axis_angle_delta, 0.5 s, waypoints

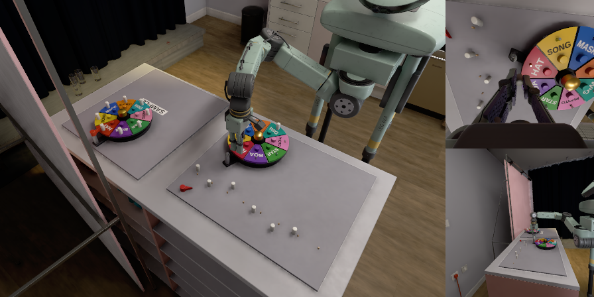R 630 -214 109, 1 0 -100, -100 -8 -1, 11. Base. Camera 1236 188 855, -55 -42 -72, -60 80 -1

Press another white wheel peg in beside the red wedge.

position: -2.4 -2.1 -0.9; rotation: -0.73 0.69 0.00 0.4; gripper: 0.0
base: 0.0 0.0 0.0
